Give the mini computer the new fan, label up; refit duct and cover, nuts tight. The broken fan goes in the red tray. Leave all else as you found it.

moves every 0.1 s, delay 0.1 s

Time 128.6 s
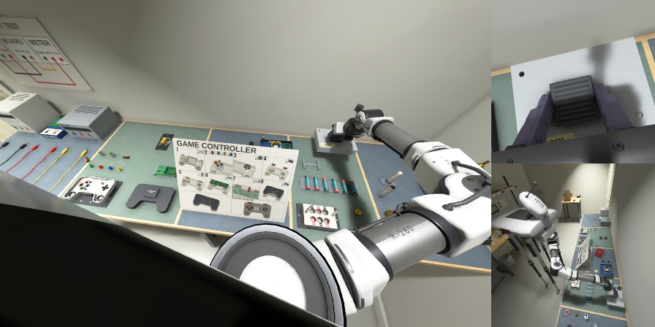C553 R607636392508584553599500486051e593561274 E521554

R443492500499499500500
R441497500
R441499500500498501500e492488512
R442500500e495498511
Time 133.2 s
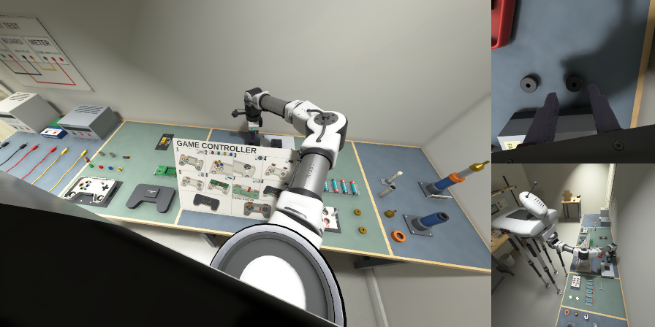C554 R510653403500600499494501600036e551571326 E521554

R500500500
hold
R500505500
R500514500
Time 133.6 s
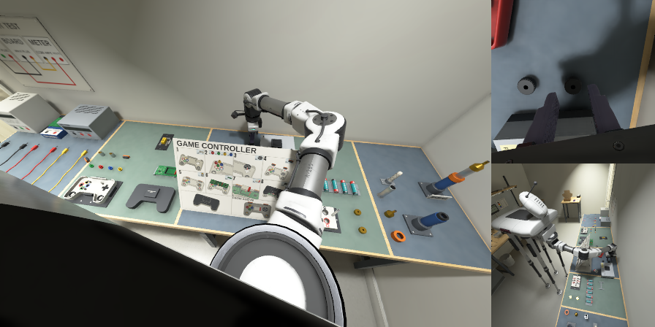C554 R510654403500600500494500600036e551572326 E521554

R500521500
R501522500
R500516500
hold
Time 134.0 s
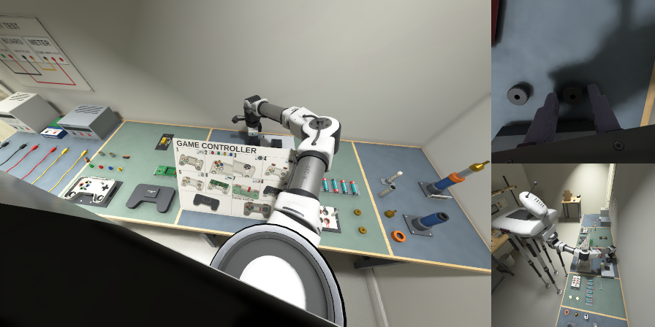C554 R510662403500600500494500600036e550576327 E521554

hold
hold
R500500500500500500477
hold
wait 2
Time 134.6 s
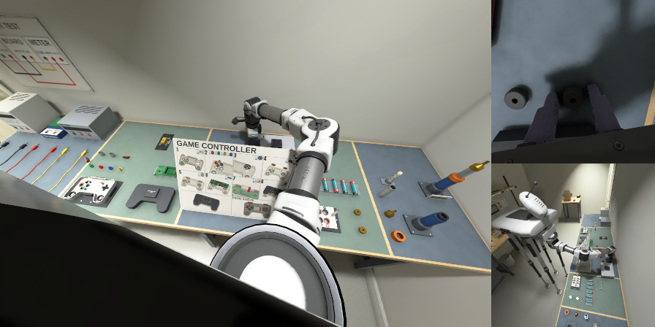C554 R510663403500600500494500600036e550577327 E521554

hold
hold
hold
hold
R501490500500490500500
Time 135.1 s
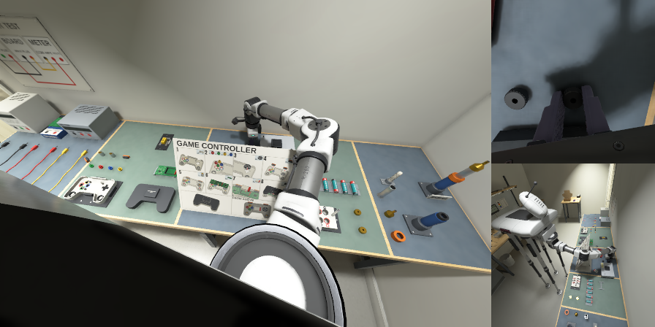C554 R510663403500600500494500600022e550577327 E521554

R503479500500478500500
R508471501500463500500
R513470501500452500500
R518473502500446500500
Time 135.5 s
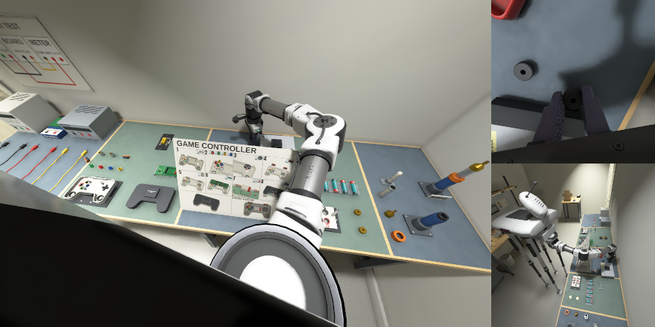C553 R512654403500600500457500590022e552573326 E521554

R520476502500444500500
R521479502500444500500
R520479501500445500500
R519481501500450500500
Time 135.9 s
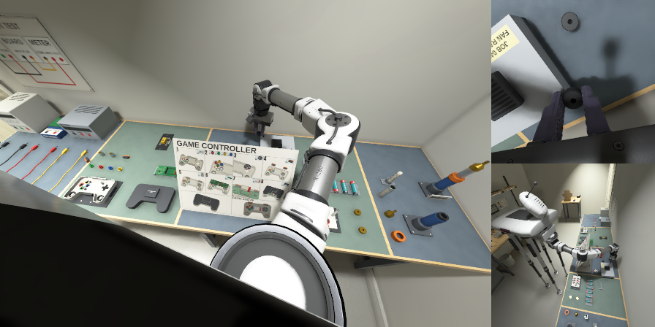C554 R520644404500600500405500532022e556570323 E521554

R516485501500458500500
R509492501500475500500
R503497501
hold
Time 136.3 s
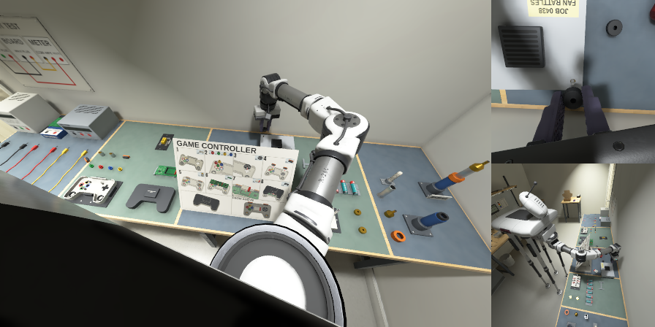C553 R526639404500600500401500484022e559568321 E521554

hold
R500509499500498500500
R500518499500497500500
R500521499500497500500
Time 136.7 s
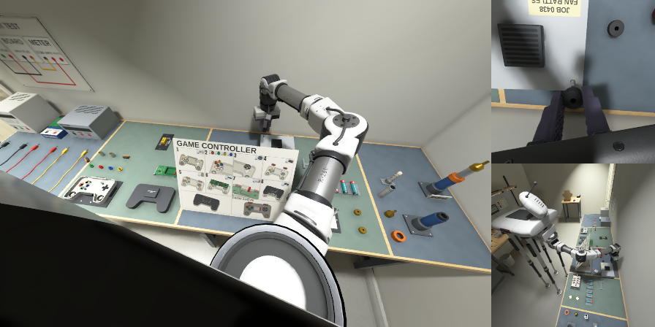C553 R526641404500600500402500482022e559569322 E521554

R500516500
R500512500500498500500
R500510500
R500506500
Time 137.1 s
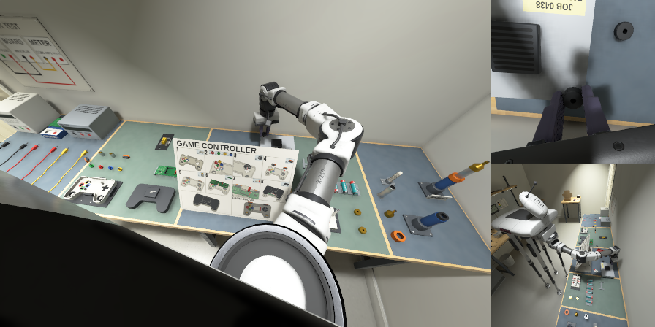C553 R526648404500600500402500479022e558573322 E521554

hold
R500502500
hold
R500502500500504500500
R500502500500525500500
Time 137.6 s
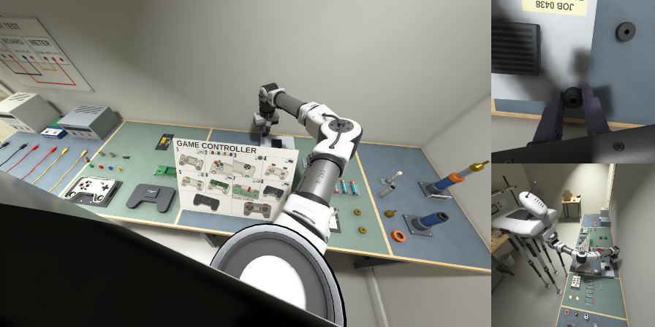C553 R526648404500600500402500481022e558573322 E521554

R500502500500548500500
R500502500500560500500
R500502500500562500500
R500502500500563500500
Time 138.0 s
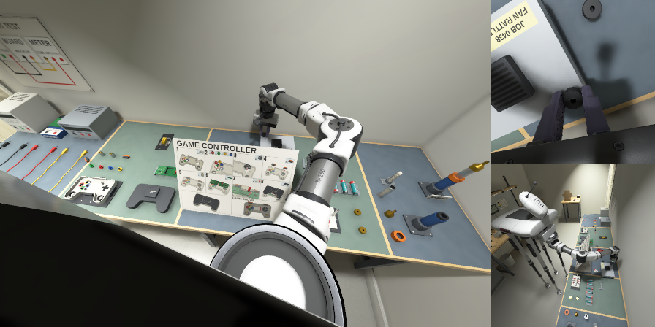C553 R526648404500600500410500544022e558572322 E521554

R500502500500564500500
R500502500500564500500
R500502500500563500500e498493501
R500502499500563500500
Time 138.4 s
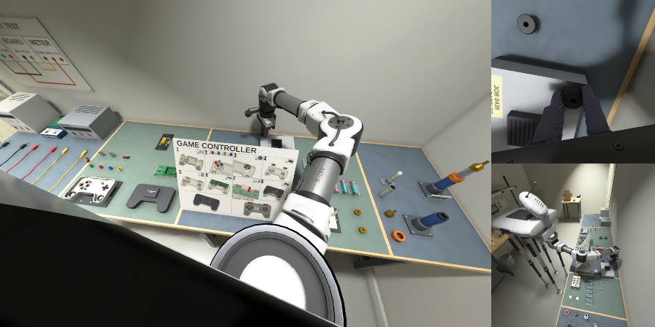C553 R526648404500600500489500599022e558570322 E521554

R501502499499563500500
R500502499499563500500
R500502499500559500510
R500502499500539500508
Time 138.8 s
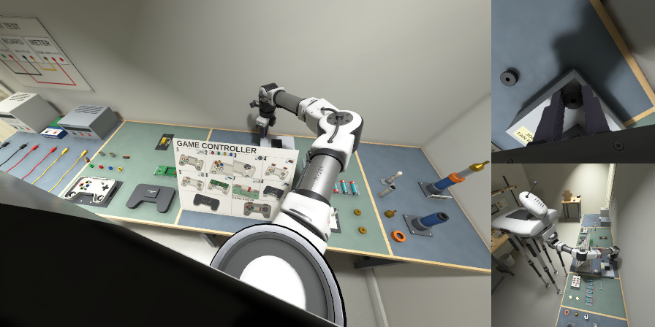C553 R526648405500600500562500579022e557568323 E521554

R500502499499516500500
hold
hold
hold
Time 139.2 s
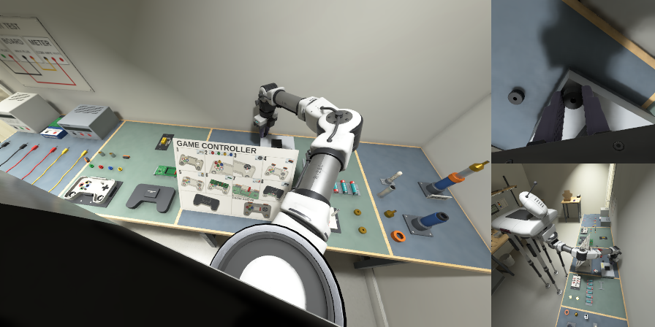C553 R526648405500600500578500562022e557567323 E521554

hold
hold
R500499500500496500500
R500499500500476500500
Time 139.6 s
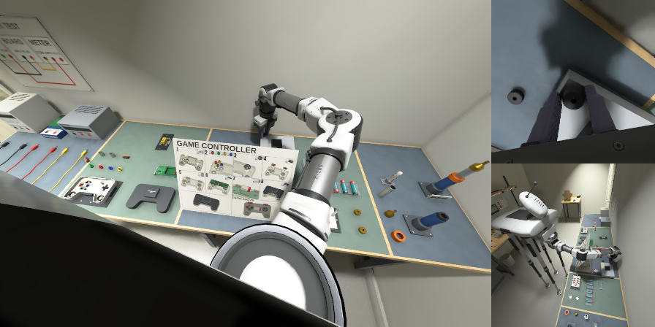C553 R526649404500600500577500563030e557567323 E521554

R500500500500453500500
R500500500500440500500
R500500500500438501500
R500500500500438501500
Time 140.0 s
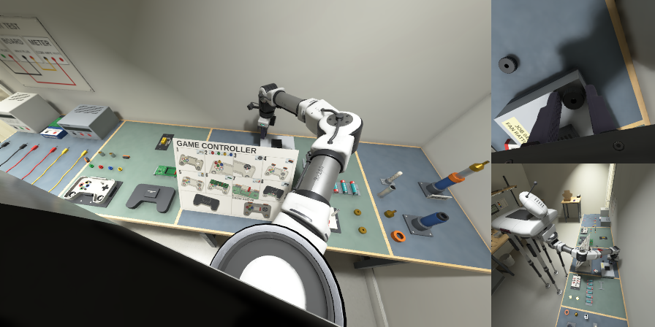C554 R526649404500600500523500597030e557569323 E521554

R500500500501438500500
R500500500501438500500
R500500500500438500500
R501500500500438500500
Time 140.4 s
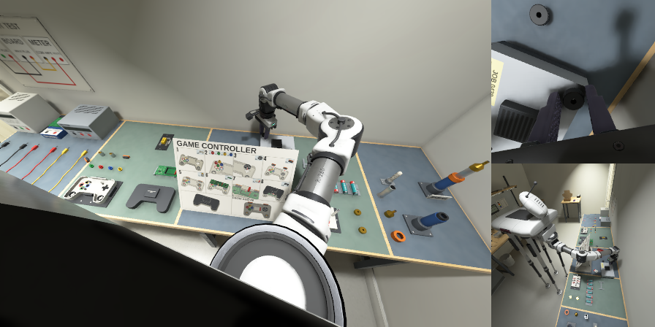C553 R526649404500600500439500579030e558571322 E521554

R500500500500437500500
R500500500500437500500
R500500500500442500482
R500500500500463500500
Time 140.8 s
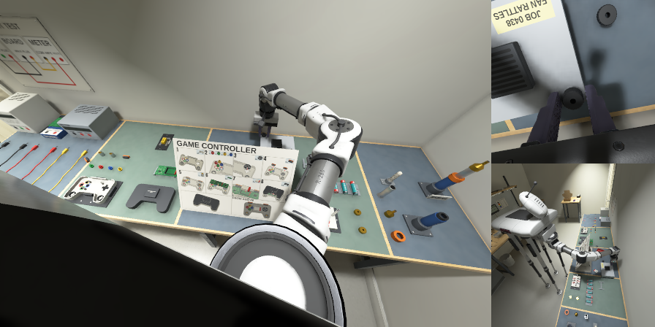C553 R526649404500600500400500493030e558573322 E521554

R500500500500485500500
hold
R500500500500504500500
R500500500500525500500
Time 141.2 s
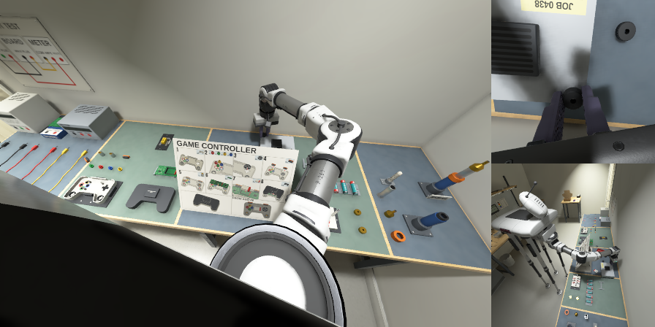C554 R526649404500600500402500481022e558574322 E521554

R500500500500548500500
R500501500500560500500
R500501500500562500500
R500501500499562500500e498492500
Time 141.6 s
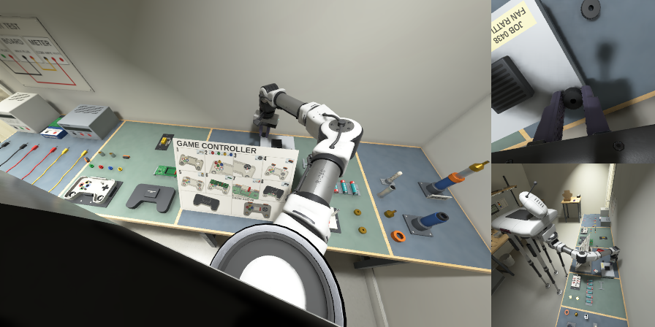C553 R526649404500600500416500555022e559572322 E521554

R500501500499562500500
R500501500499562500500
R500501499499563500500
R500501499499563500500
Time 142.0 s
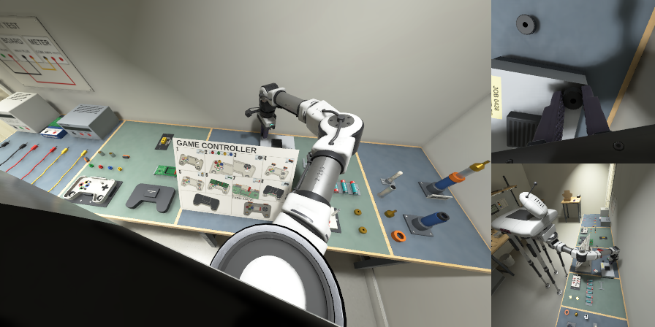C553 R526648404500600500479500598022e558570322 E521554

R500501499499562500500
R500501499499562500500
R500501499499558500510
R500501499499538500509
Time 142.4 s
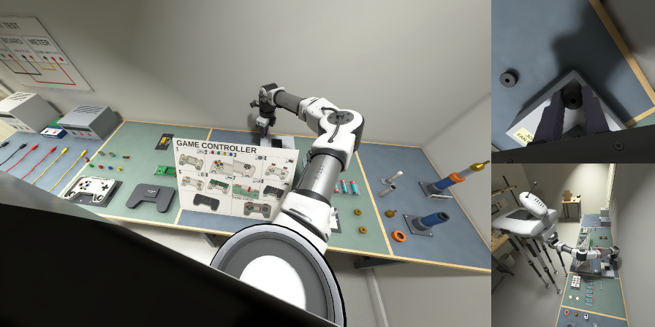C553 R526648404500600501563499578022e557567322 E521554

hold
hold
hold
hold
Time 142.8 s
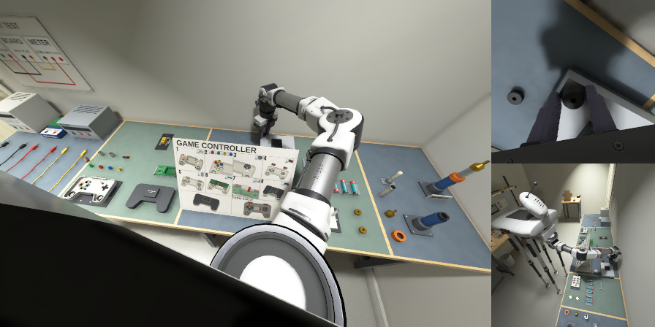C554 R526649404500600500579500562031e557567323 E521554

R500500500500496500500
R500500500500476500500
R500500500500453500500
R500500500500440500500
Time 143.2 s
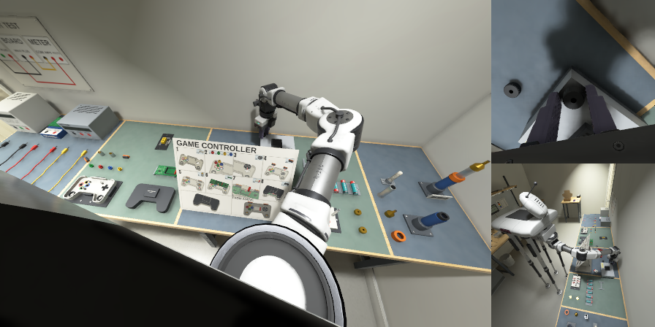C553 R526649404500600500563500578031e557567323 E521554

R500499500500438500500
R500500500500438500500
R500500500500438500500
R500500500500437500500
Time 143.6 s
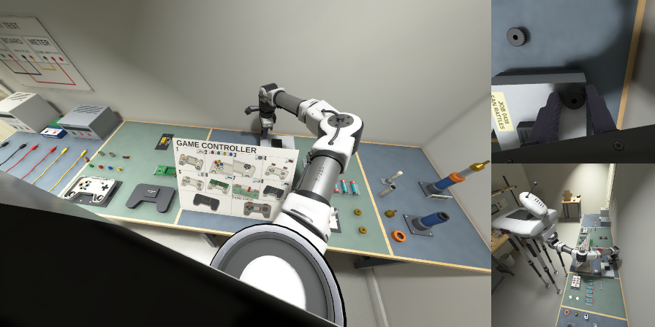C553 R526649404500600500479500598031e558569322 E521554

R500500500500437500500
R500500500500438500500
R500500500500438500500
R500500500500438500500
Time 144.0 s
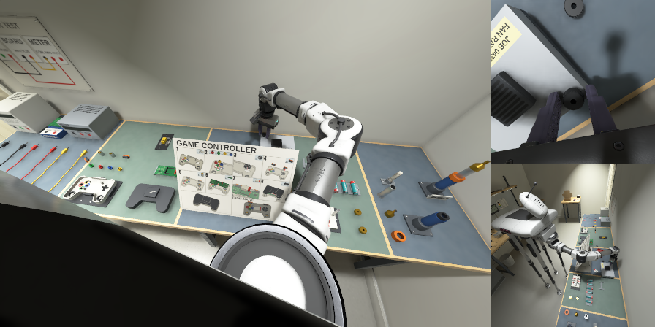C554 R526649404500600500411500545031e558572322 E521554

R500500501500442500482
R500500501500463500500
R500500500500485500500
hold
